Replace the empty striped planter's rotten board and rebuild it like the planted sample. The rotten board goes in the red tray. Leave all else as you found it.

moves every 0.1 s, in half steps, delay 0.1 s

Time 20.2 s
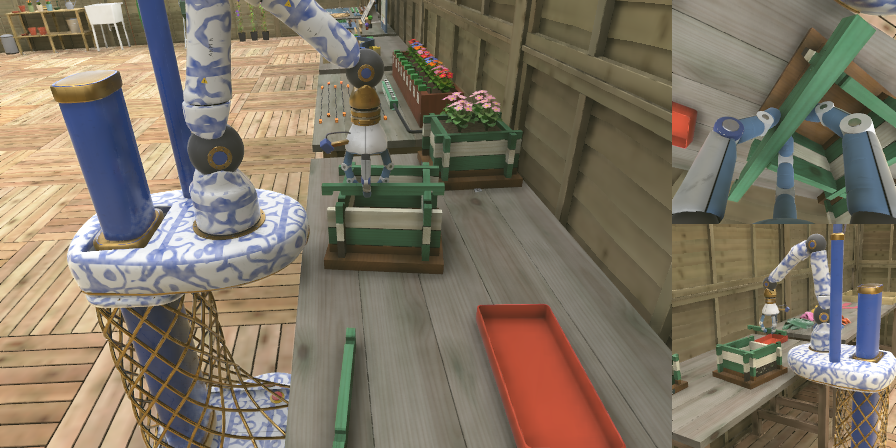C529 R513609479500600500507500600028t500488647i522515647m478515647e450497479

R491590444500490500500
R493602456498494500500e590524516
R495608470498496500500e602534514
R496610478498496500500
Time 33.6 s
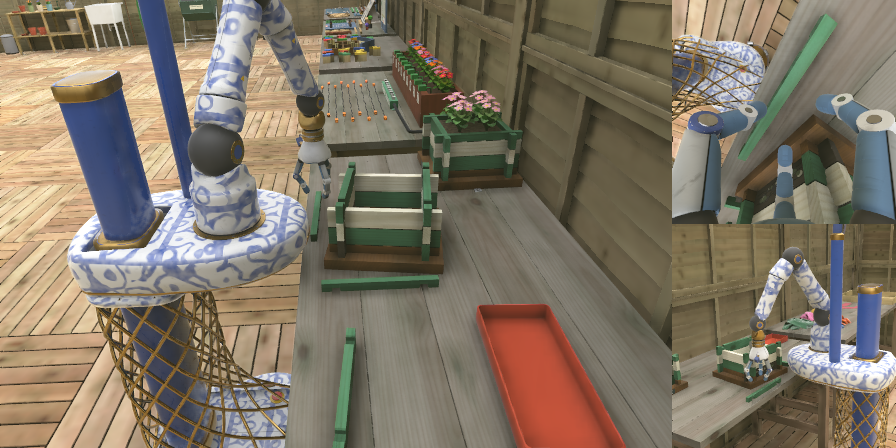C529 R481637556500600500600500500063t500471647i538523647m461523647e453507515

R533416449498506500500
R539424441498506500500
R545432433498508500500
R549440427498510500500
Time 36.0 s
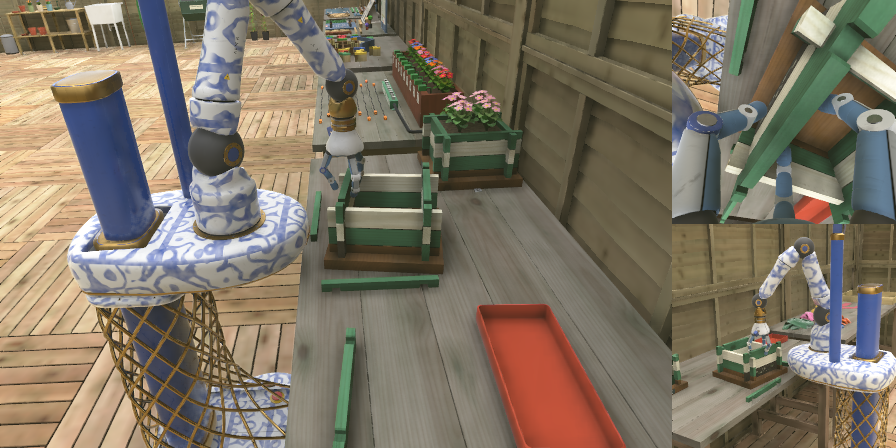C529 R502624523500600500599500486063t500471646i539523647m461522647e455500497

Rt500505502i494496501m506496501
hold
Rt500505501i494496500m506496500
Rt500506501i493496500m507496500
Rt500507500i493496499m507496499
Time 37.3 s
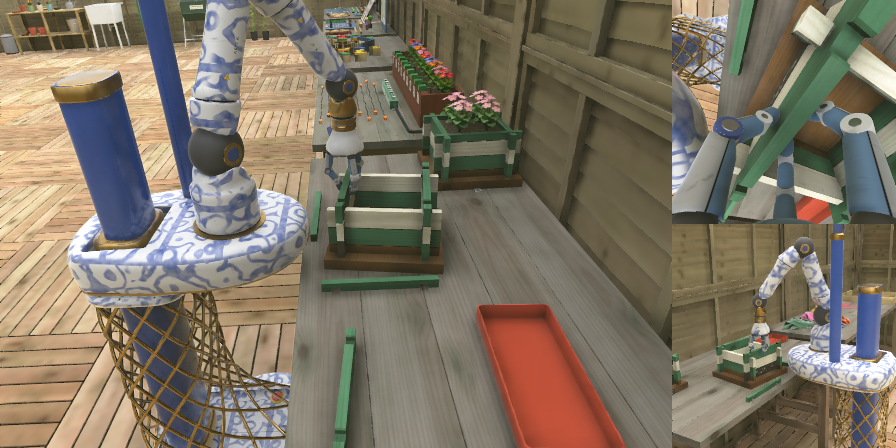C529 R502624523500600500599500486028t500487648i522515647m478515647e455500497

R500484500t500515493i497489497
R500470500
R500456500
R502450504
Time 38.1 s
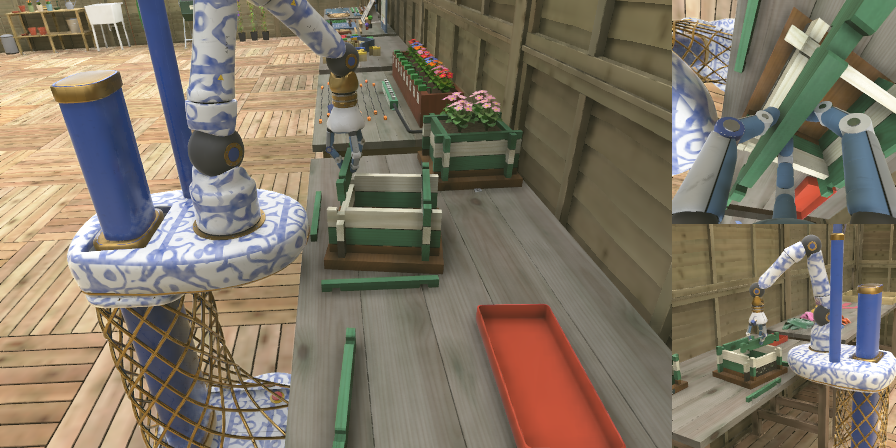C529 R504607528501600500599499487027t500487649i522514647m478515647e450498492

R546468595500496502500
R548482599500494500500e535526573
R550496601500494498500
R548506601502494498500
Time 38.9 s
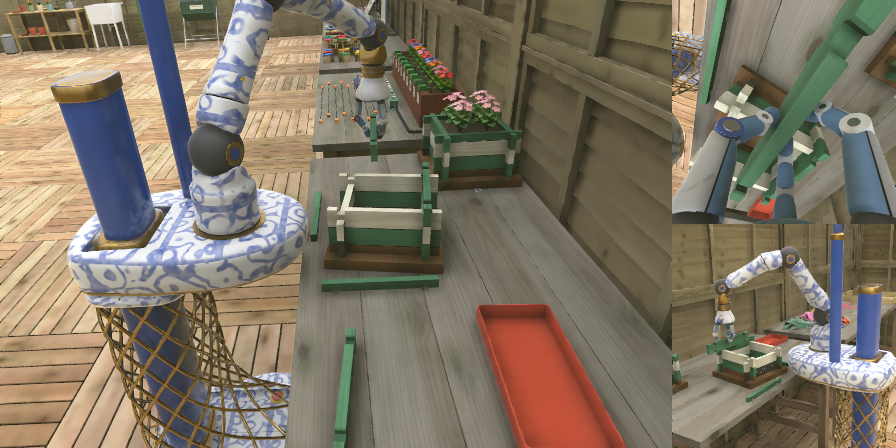C529 R523605569499600499600501495027t500487649i522514647m478515647e468515522

R544558587
R542568581502496498500
R537578573502496498500
R531584563502496500500
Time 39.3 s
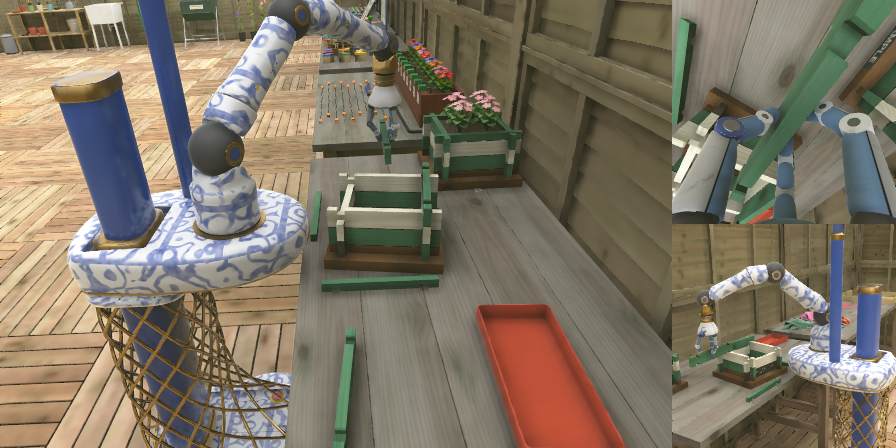C529 R533619589500600499600500498027t500487649i522514647m479515647e478533535

R527596553502496500500
R523602542
R517600530502498498500
R510594520
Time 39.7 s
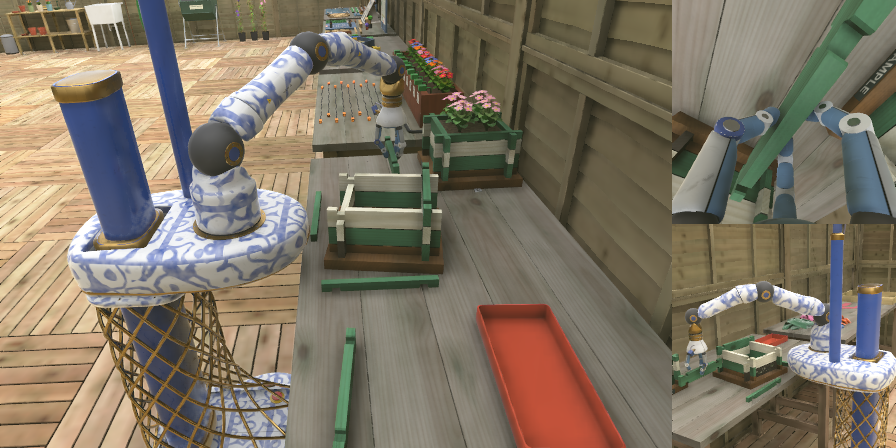C529 R537637598499600499600501500027t500487649i522514647m479515647e485554542

R506580510
R504562504
R502542500
R502528498
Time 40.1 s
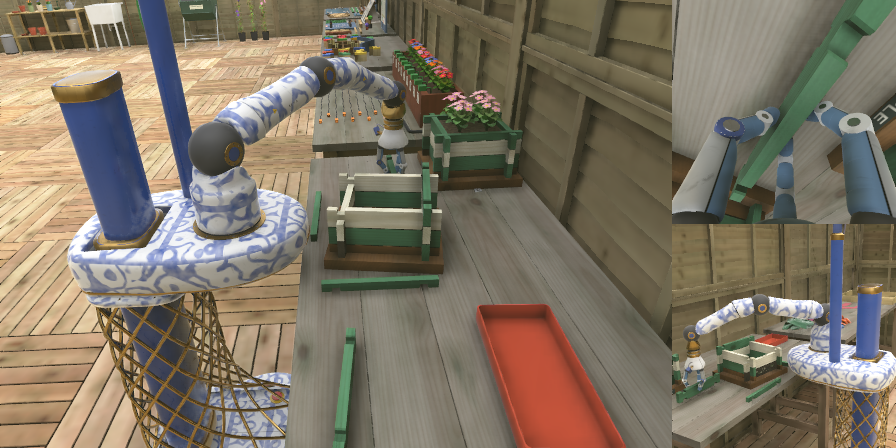C529 R538653600500600500600500501027t500487649i522514647m479515647e487563544

hold
R500504500
hold
hold
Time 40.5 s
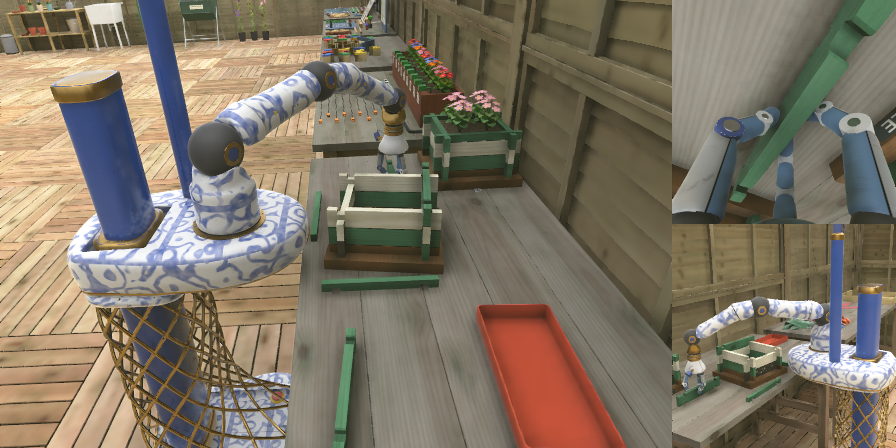C529 R538655600500600500600500501027t500487648i522514647m478515646e487564544

Rt500495499i506503500m494503500
hold
Rt500495499
Rt500495499i506503500m494503500
Rt500495498i507503500m493503500
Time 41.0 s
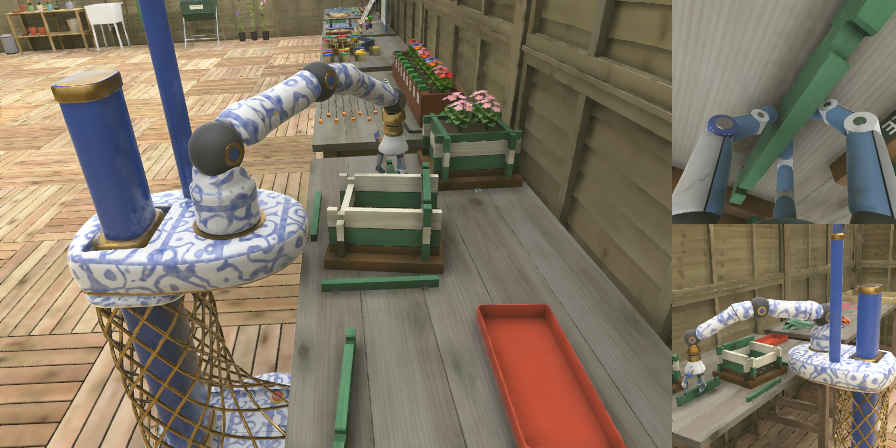C529 R538655600500600500600500501038t500482647i527517647m473518647e487564544

Rt500494499i507503500m493503500
Rt500492500i507503500m492503500
Rt500493501i507503500m493503500
hold
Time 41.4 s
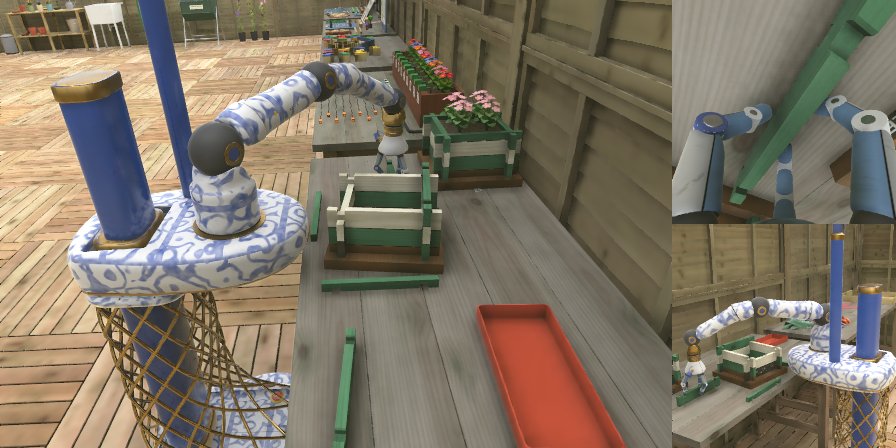C529 R538655600500600500600500501055t500474646i535520647m465521647e487564544

Ri503502500
hold
hold
R500482500
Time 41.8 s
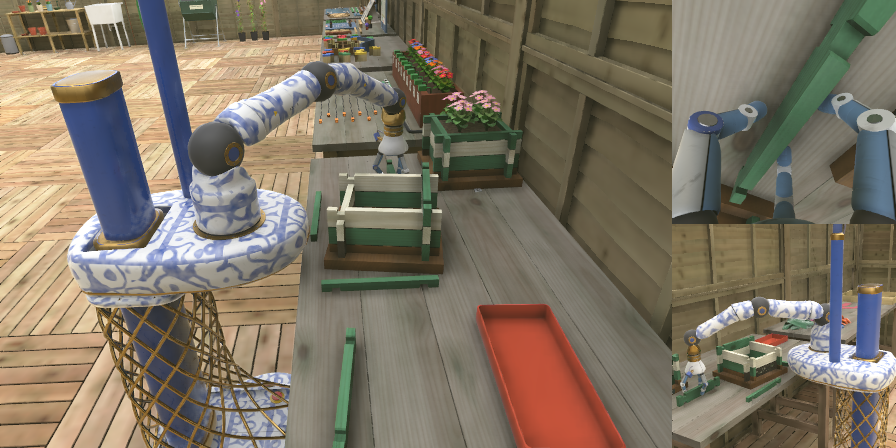C529 R538655600500600500600500501062t500471647i538522647m461523647e487564544

R500462498
R502438490
R504422478
R507414456500502500500
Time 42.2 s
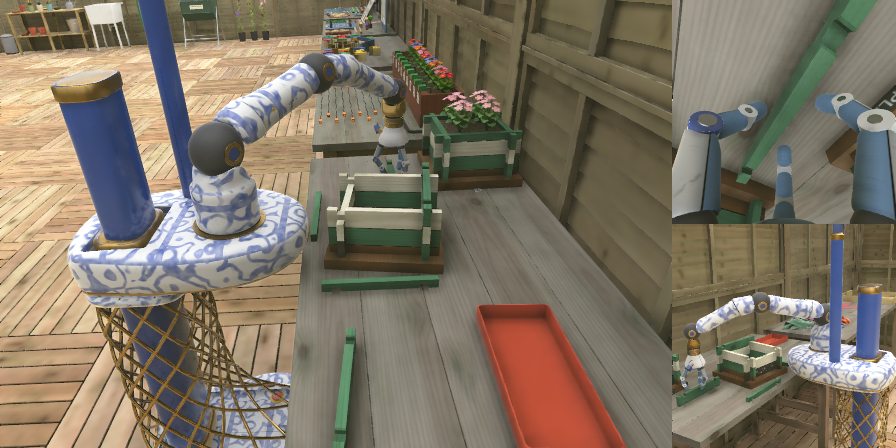C529 R539644598500600500600500501062t500471647i538522647m461523647e486555542

R511416436500504500500
R512422420500506500500
R514428412e485420456
R514436406498504502500
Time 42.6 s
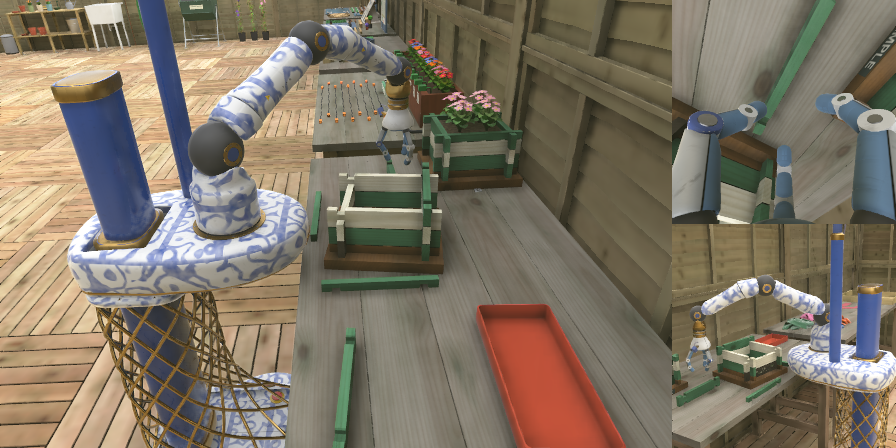C529 R541628583501600501600499498063t500471647i538522647m461523647e483536533

R514442402498506502500
R516448398498506500500
R516452396498506500500
R516458394
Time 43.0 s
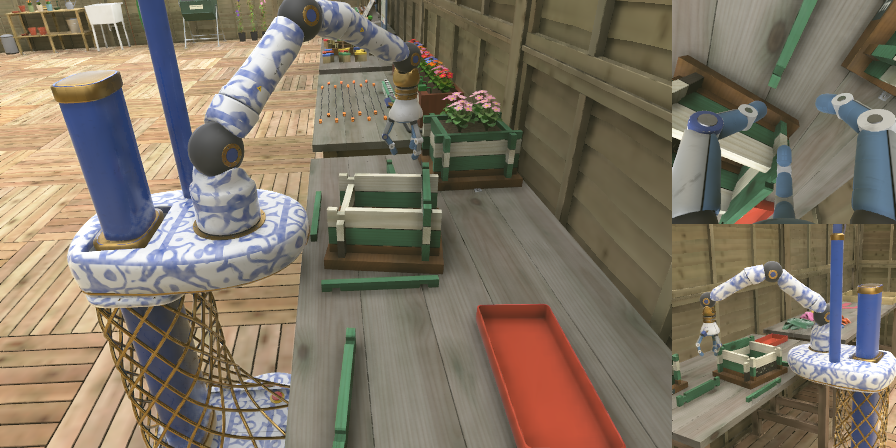C529 R545615559501600501600499493063t500471647i538522647m461523647e480523522

R518462392498506502500
R518466392498506502500
R516472392500506500500
R516480388500506500500
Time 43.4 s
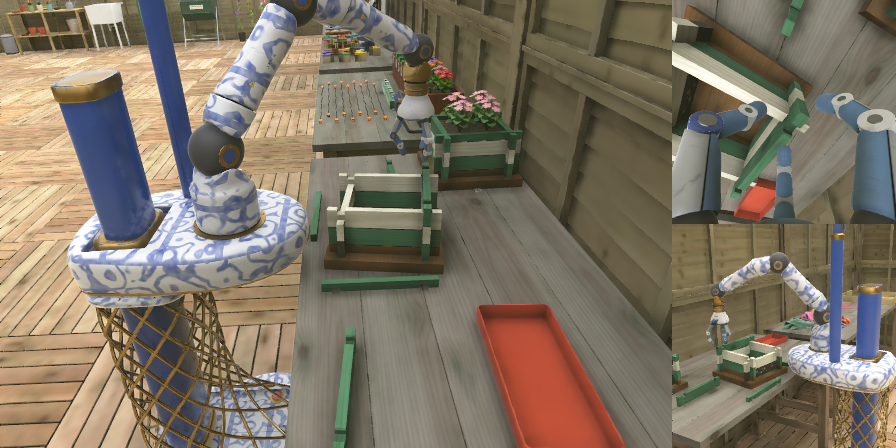C529 R548609539500600501600500490063t500471647i538522647m461523647e479515510

R516488392498506500500
R516504404498504502500
R513516422498504502500
R507526450
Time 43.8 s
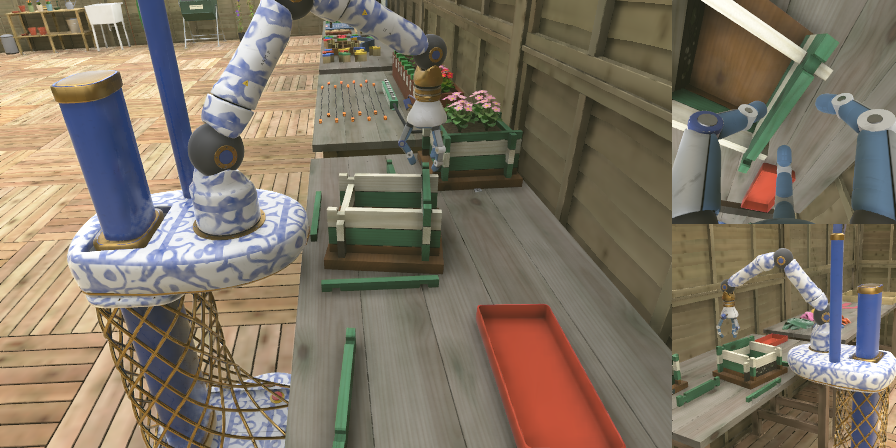C529 R551610519500600501599500487063t500471647i538522647m461523647e480512503

R504530474
R502520490
hold
R500500500
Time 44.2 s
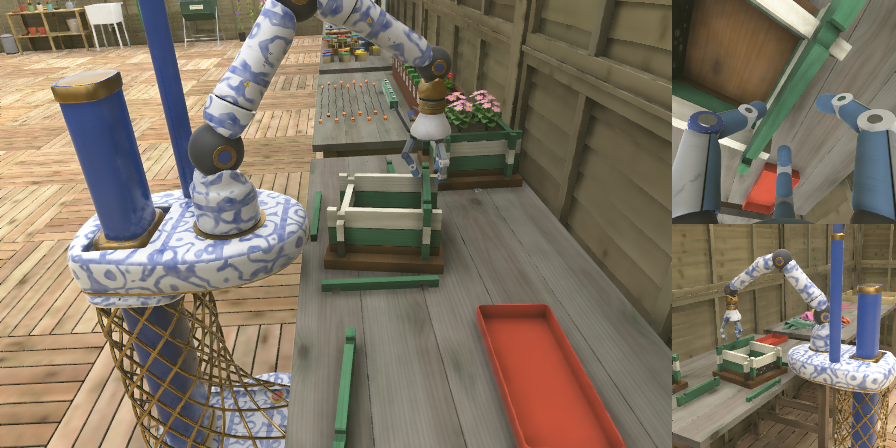C529 R552614516500600500599500486063t500471647i538522647m461523647e482513502

hold
R500502502
R498512504500502498500
R496524506
R496534504
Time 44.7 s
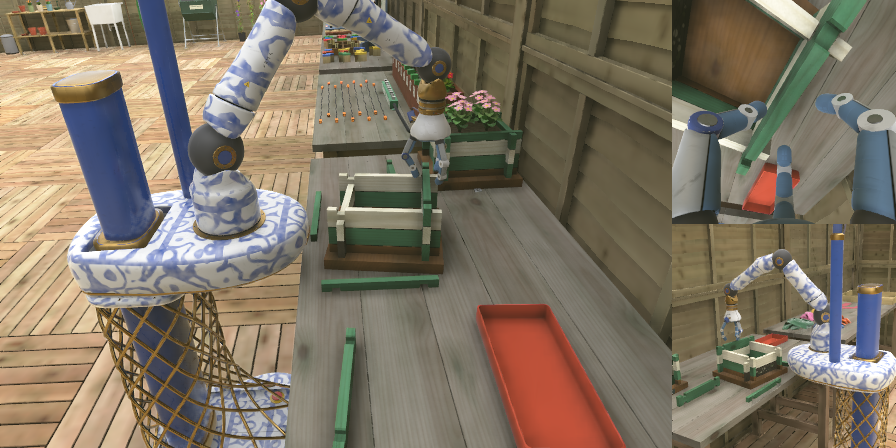C529 R552616516500600500599500485063t500471647i538522647m461523647e482514503

R498538502
R496534500
R494526500
R494514500
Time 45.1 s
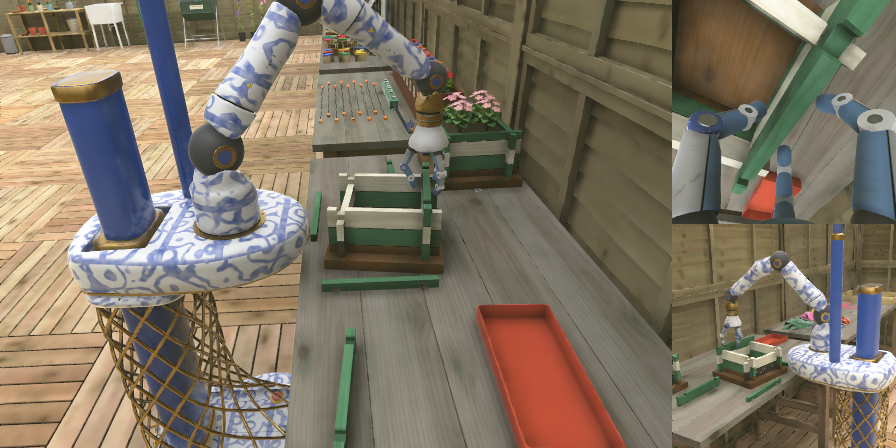C529 R551623517500600500599500485063t500471647i538522647m461523647e484516504

R498504500
hold
hold
Rt500505502i494496501m506496501
hold
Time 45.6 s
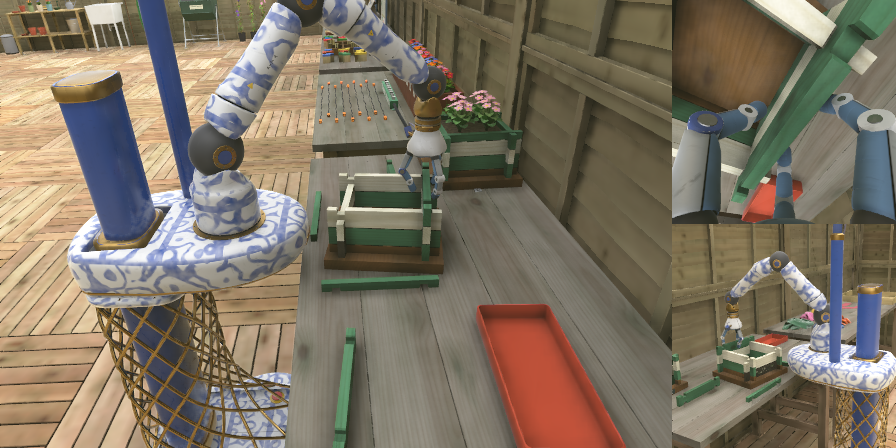C529 R550624517501600500599499485058t500473648i536521647m463521647e484516504

Rt500505502i494496501
Rt500507501i493496500m507496500
Rt500508500i493496500m507496500
Rt500510498i493496499m507496499
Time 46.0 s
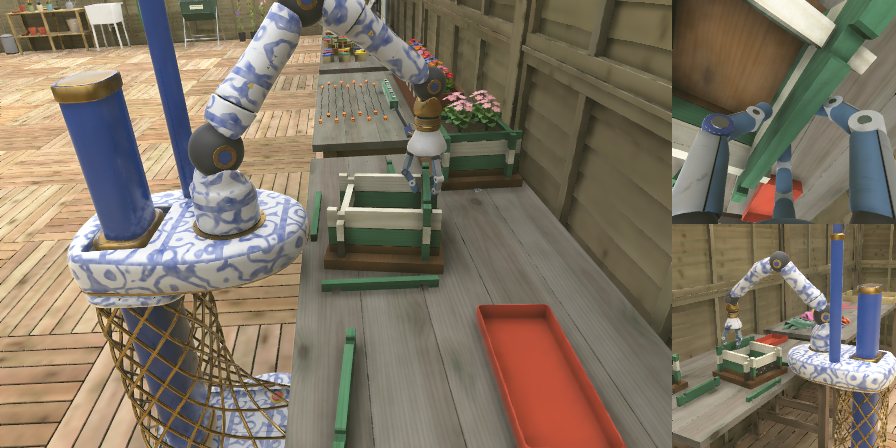C529 R550624517501600500599499485043t500480649i530517648m470518647e484516504

Rt500510497i493496499m507495499
Ri492495498m507495499
Rt500507498i493495498m506494499
Rt500510497i493493498m506493499
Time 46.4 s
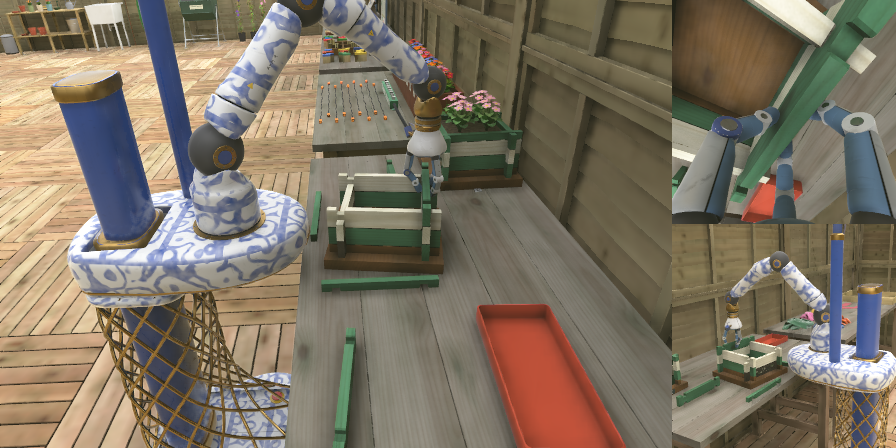C529 R550624517501600500599499485030t500486648i523515647m476516647e484516504

Rt500511496i494492498m506491498
Rt500513495i496490498m506490497
R500498500t500515492i497490497m504489496
R500484500
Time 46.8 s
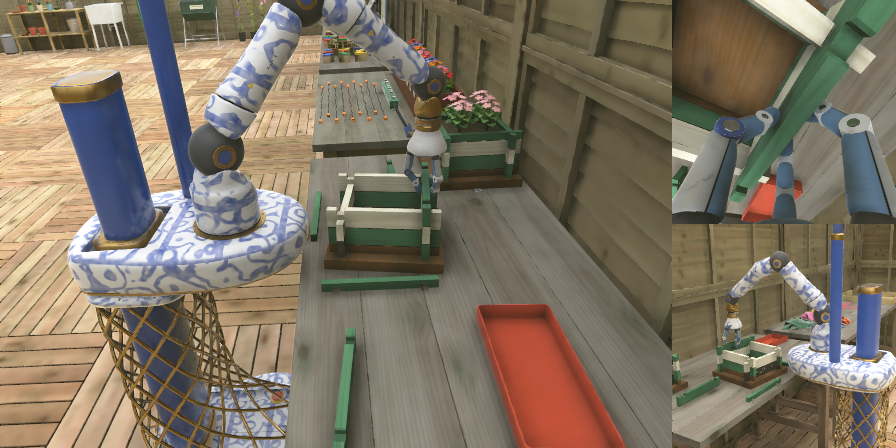C529 R550624517501600500599499485027t500487649i521514647m478515647e484516504

R500470500
R500458500
R502452498
R512448492500498500500
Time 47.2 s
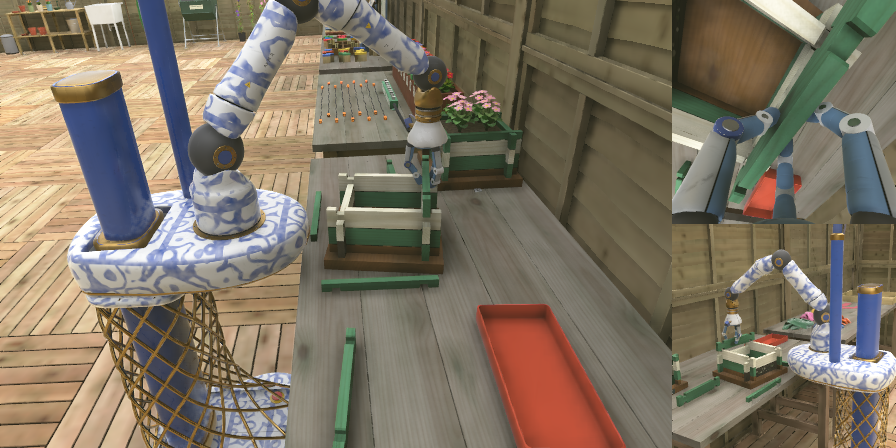C529 R551616517501600500599499485027t500487648i521514646m478515646e481513503

R524452482
R541470469500496502500
R557492459500494502500e538524495
R571520451500492500500
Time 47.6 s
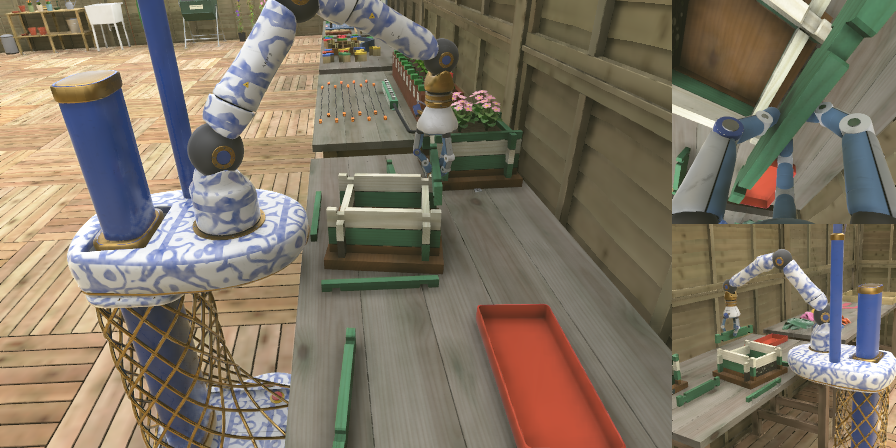C529 R558610511500600500599500488027t500487648i521514646m478515646e485515500

R577538445500492498500
R577554443500492500500
R575562445500494500500
R573572449500494498500
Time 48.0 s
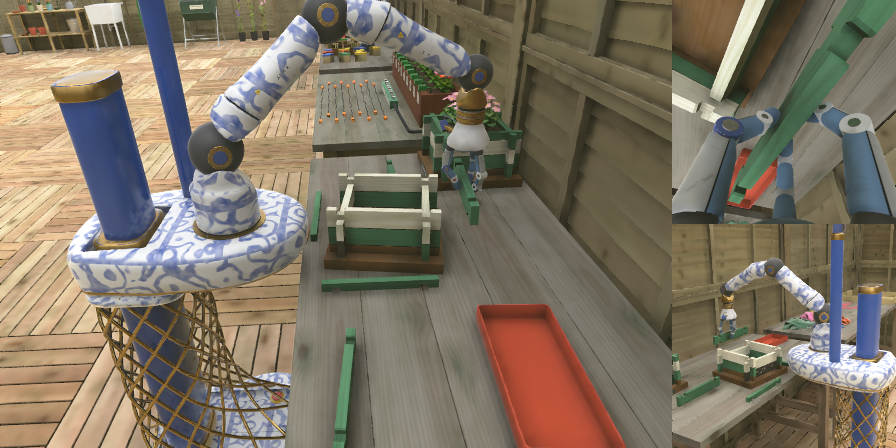C529 R574620500499600500600501494027t500487648i521514646m478515646e500527497

R569576451500492498500
R563582453500492498500
R559586457500494498500
R551586465500496498500
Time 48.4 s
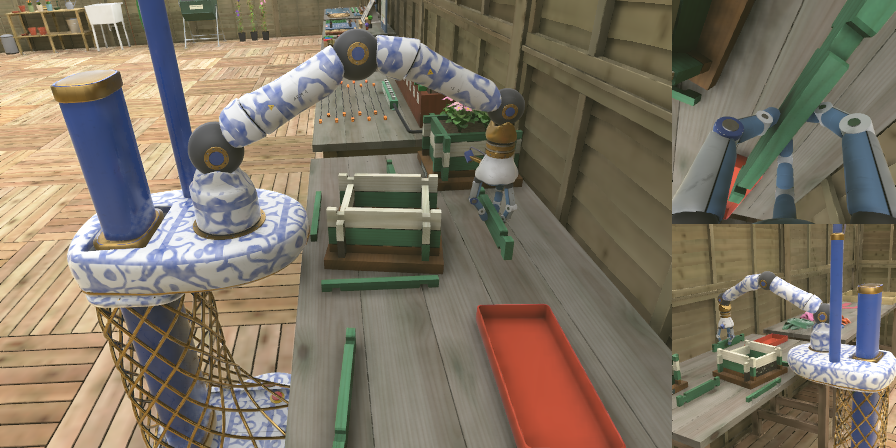C529 R588636490499600500600501499027t500487648i521514646m478515646e513546491

R541582471500496498500
R526570482
R514558490
R506540496
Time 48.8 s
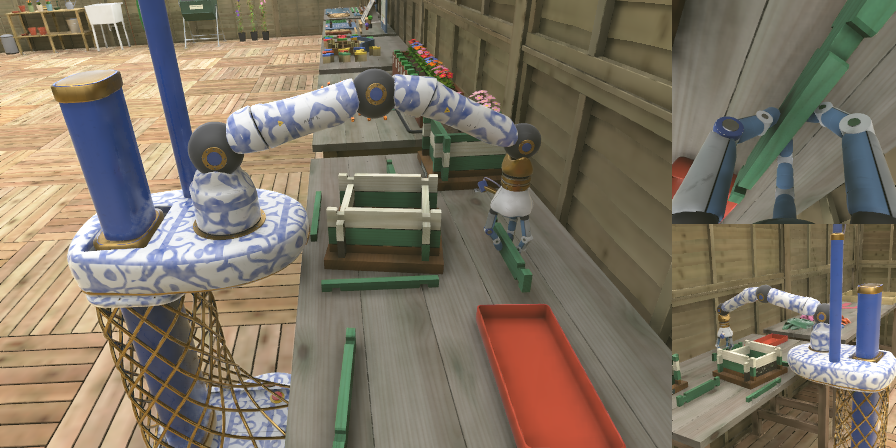C529 R594652485499600500600501500027t500487648i521514646m478515646e518561487

R502528500
R500514500
hold
Rt500504498i503498500
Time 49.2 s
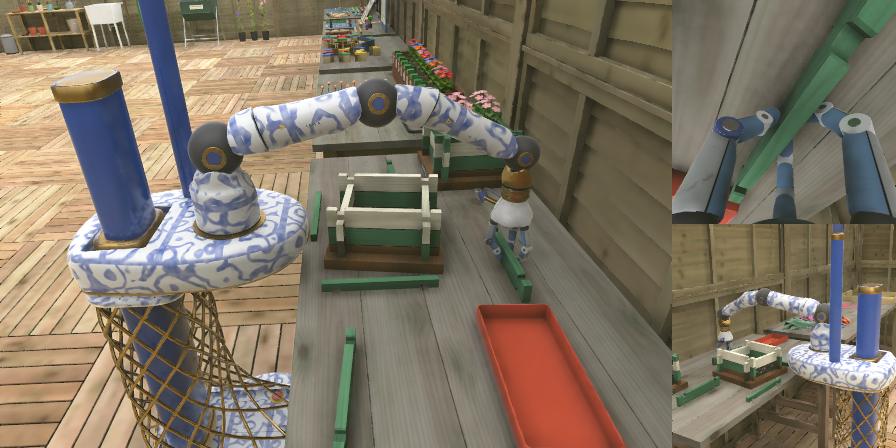C529 R595655485500600500600500500027t500487648i521514646m478515646e519563487

Rt500507497i504497501
Rt500495499i507502500m494503500
Rt500495499i506503500m495505500
Rt500495499m495506500
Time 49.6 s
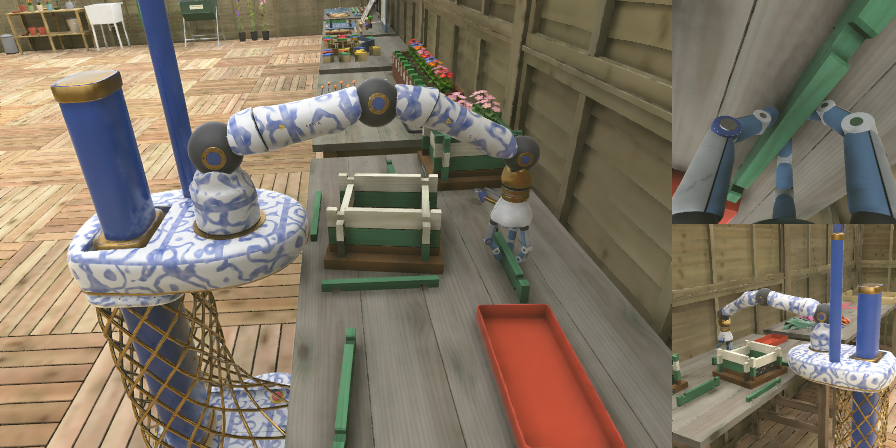C529 R595655485500600500600500501035t500483647i526516646m475515646e519563487

Rt500495498i505504499m494505500
Rt500495498i506504500m492504500
R500500500t500493500i507504501m491503501
Rt500492501i509504501m491503501
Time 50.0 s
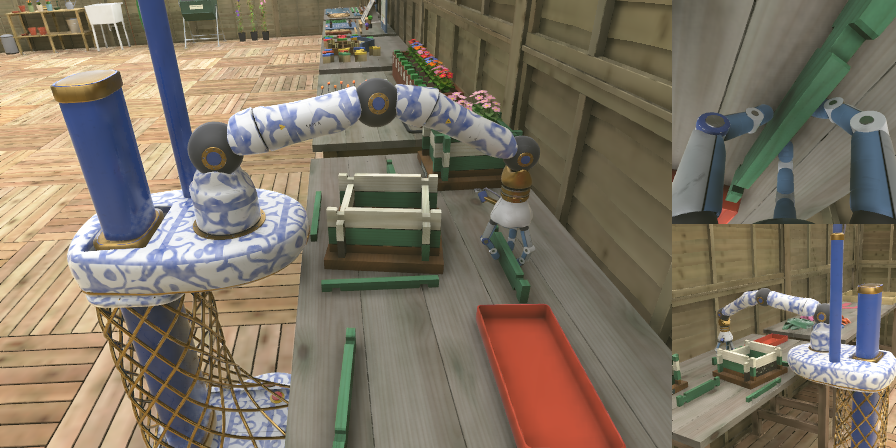C529 R595655485500600500600500500051t500477646i532520646m467521646e519563487

Rt500495501m494502500
hold
hold
Rm499500500
hold
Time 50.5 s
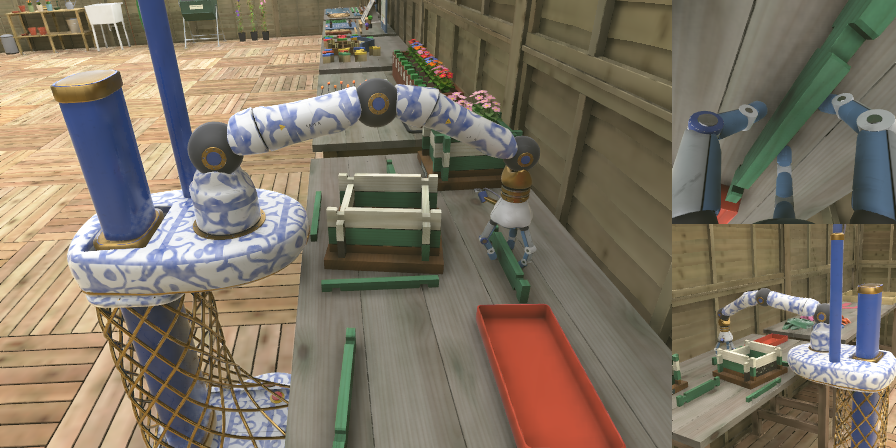C529 R595655485500600500600500500063t500472647i539523647m461523647e519563487

hold
R500482500
R498462500
R494438502500496500500
R488424502500492500500
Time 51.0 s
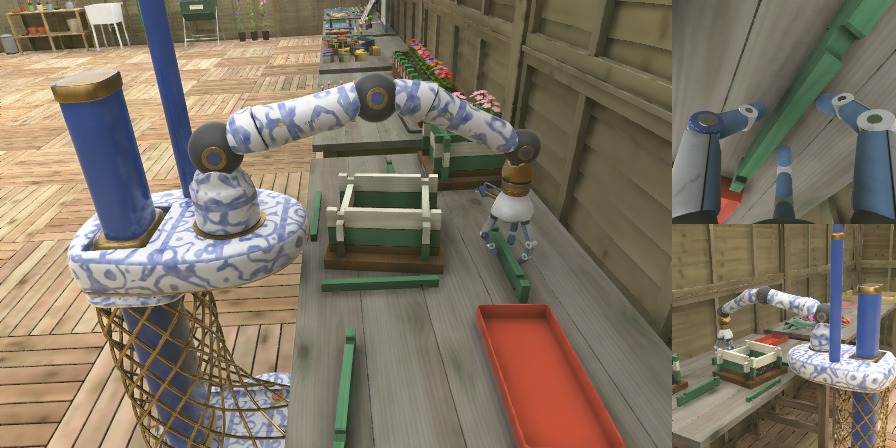C529 R594648486500600500600500501063t500472647i539523647m461523647e518558487

R470414503500482500500
R450410503500474500500
R436420505500466500500
R428434507500462502500
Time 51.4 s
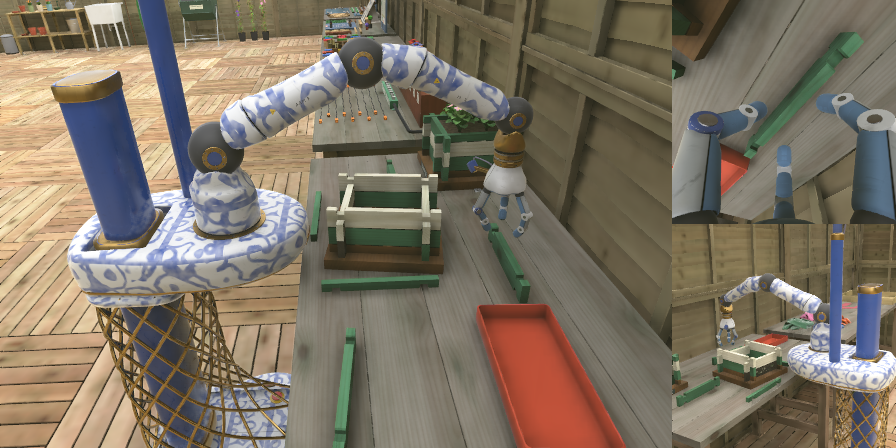C529 R585630486501600500598498519063t500472647i539523647m461523647e509538488

R428448507500460502500
R428456507500460502500e444430503
R426464505498460502500
R426470507498460504500
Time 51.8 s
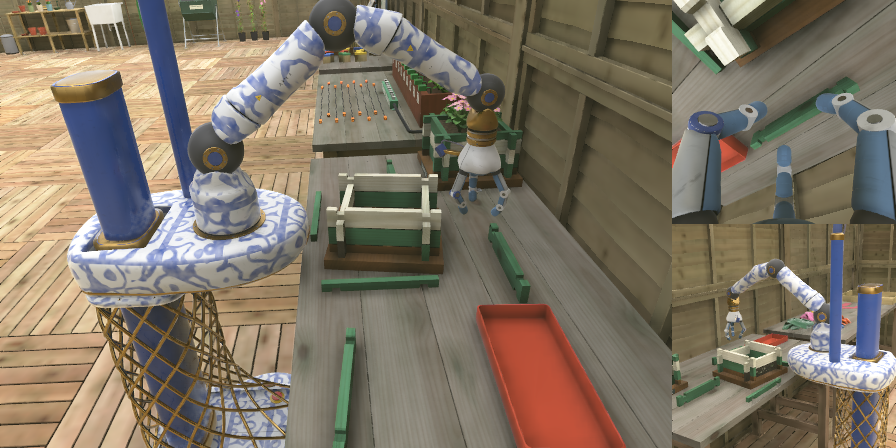C529 R570621488501600500589499545063t500472647i539523647m461523647e497522488

R428474507500460502500
R428478505500460502500
R428480507500460502500
R428484507500462502500
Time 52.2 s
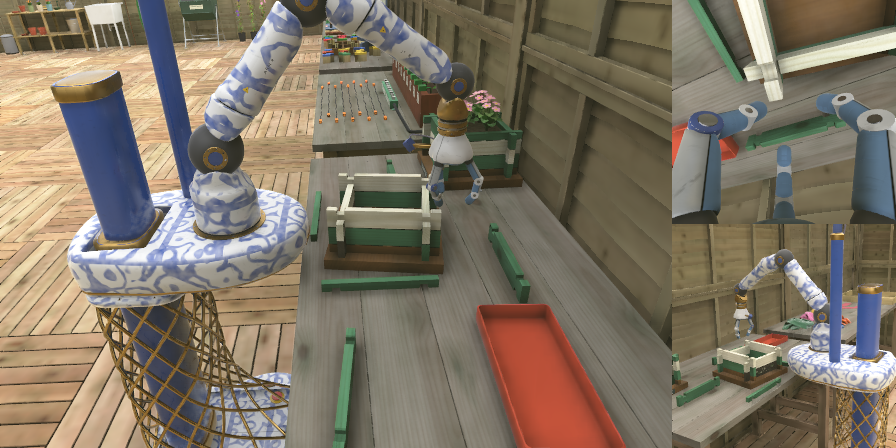C529 R553616490501600500570499572063t500472647i539523647m461523647e485512486

R428488507500462502500
R428490505500460502500
R428492507500460502500
R430496507500462502500
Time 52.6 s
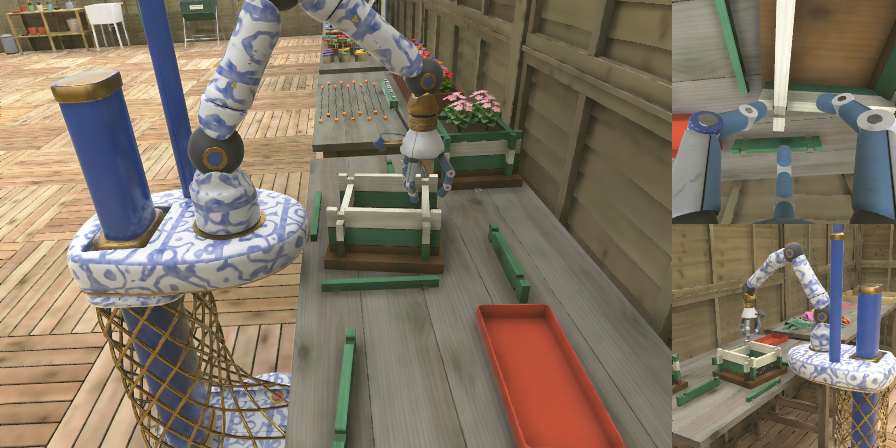C529 R538614491501600501547499588063t500472647i539523647m461523647e473505484

R430500507500462502500
R430504507500462502500
R436510505500466502500
R446516505500470502500
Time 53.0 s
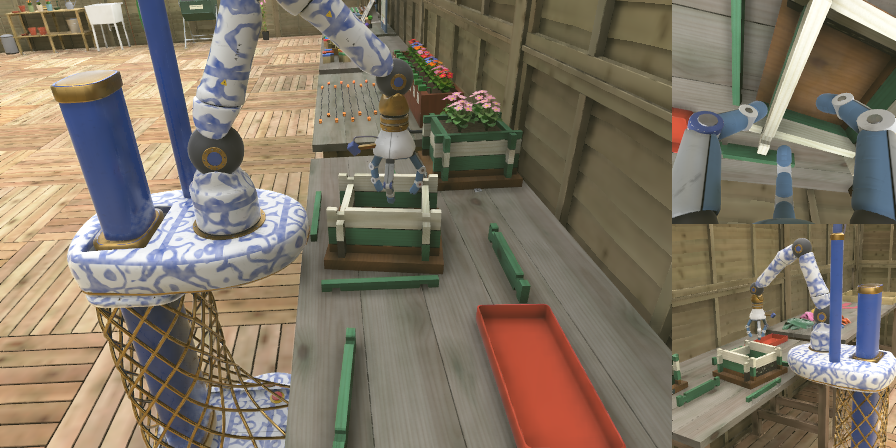C529 R525615492501600501525499597063t500472647i539523647m461523647e464501482

R462522505500480502500
R476524502500486502500
R488516500
hold
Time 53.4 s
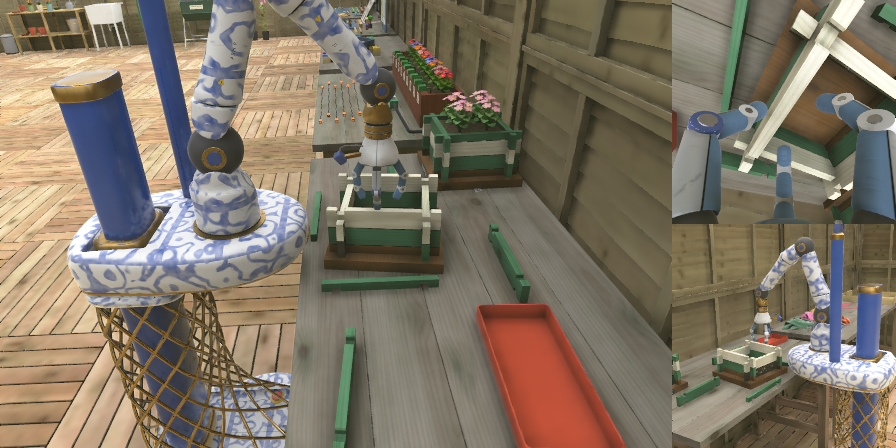C529 R520620492500600501514500599063t500472647i539523647m461523647e463500482

R500500500
hold
R500502500
R498512502498500498500
R498524502498502498500
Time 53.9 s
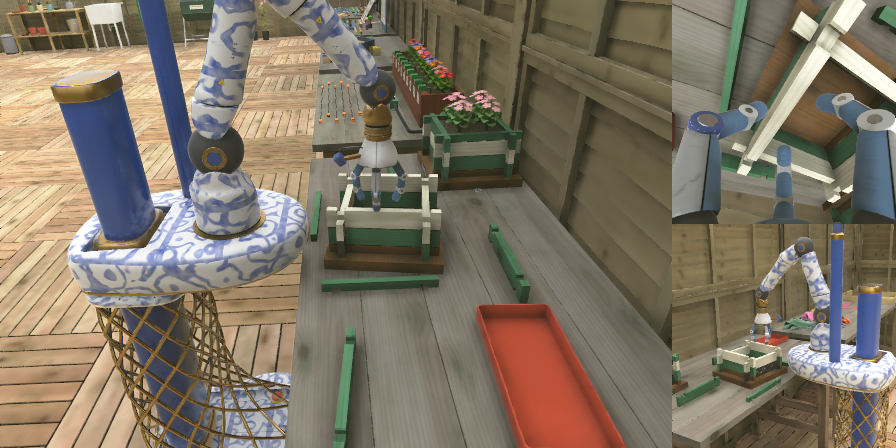C529 R519620492500600500514500599063t500472647i539523647m461523647e463501482

R500534502
R498540498
R498536496
R498526494
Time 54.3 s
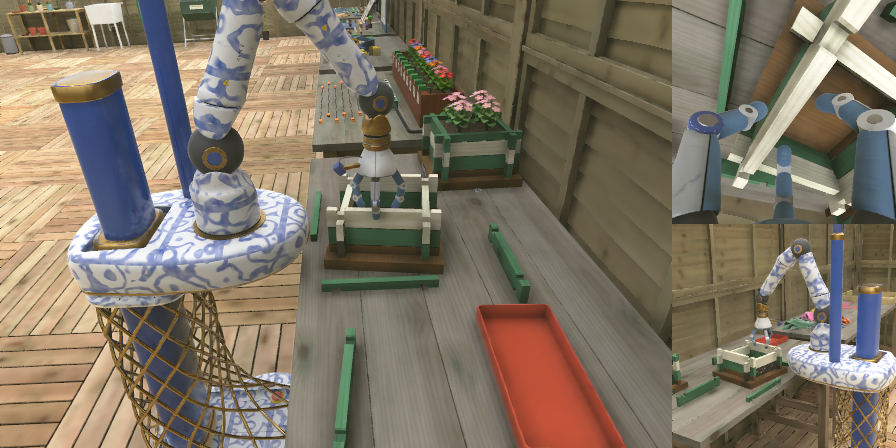C529 R519628493500600500515500599063t500472647i539523647m461523647e469503483

R500512496
hold
hold
Rt500507501i493495500m507496500
Rt500505502i494496501m506496501
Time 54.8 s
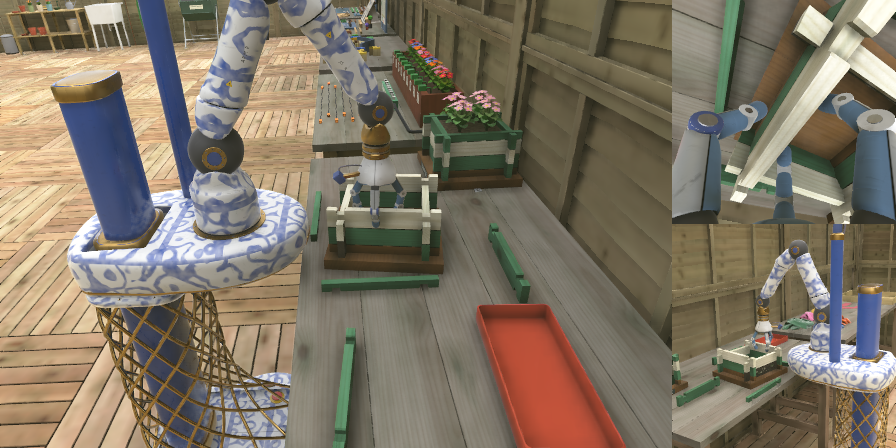C529 R519630492500600500515500599063t500472647i539523647m461523647e470503483

Rt500505502i494496501m506496501
Rt500506501i493496500m506496500
Rt500508500i493496500m507496500
Rt500509499i492496499m507496500
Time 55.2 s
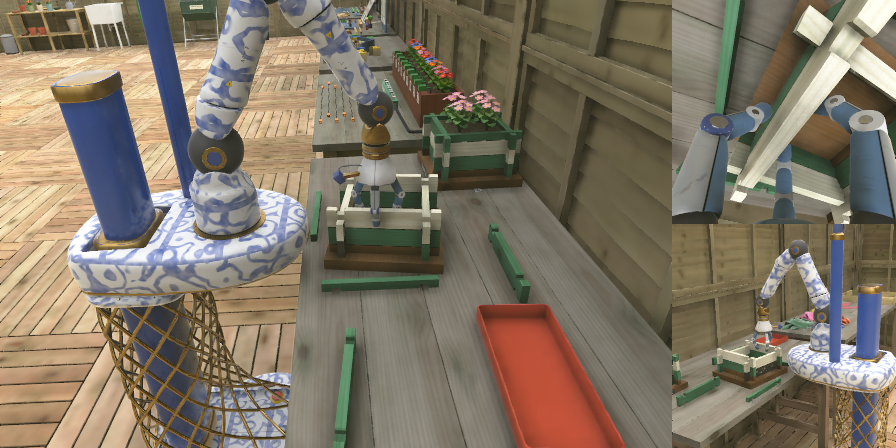C529 R519630492500600500515500599045t500479649i531518648m469518647e470503483

Rt500509498i493496499m507496500
Rm507496499
Rt500509497i495496499m508495498
Rt500513495i494494498m508493497
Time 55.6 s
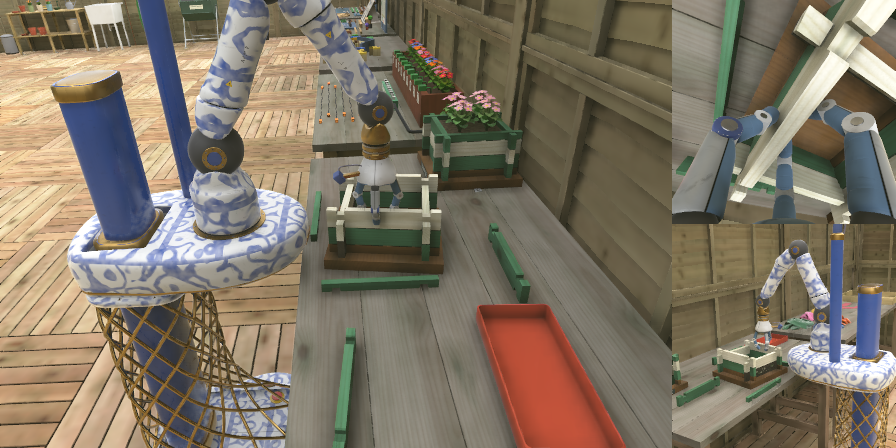C529 R519630492500600500515500599031t500486648i524515647m477516647e470503483

Rt500514494i494492498m507491497
Rt500516492i494490497m504489497
R500498500t500516491i495489497
R500484500i496489497m502490497
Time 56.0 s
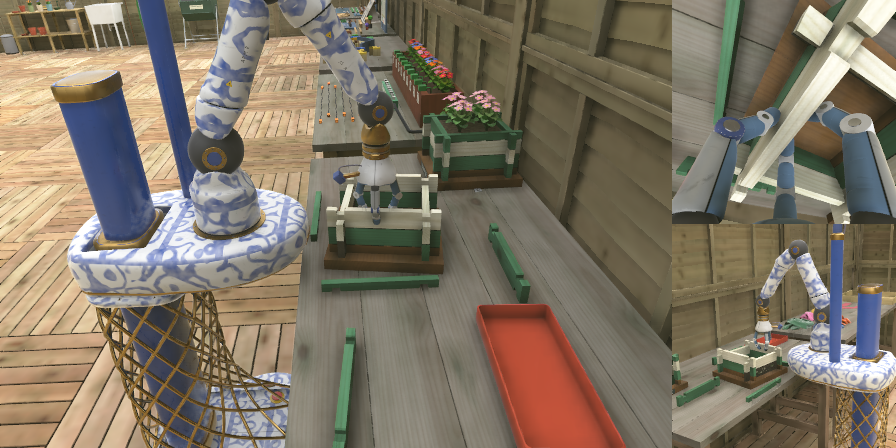C529 R519630492500600500515500599027t500488648i522515647m479515647e470503483

R500468500
R500460496
R500460490500498500500
R497468472500496500500
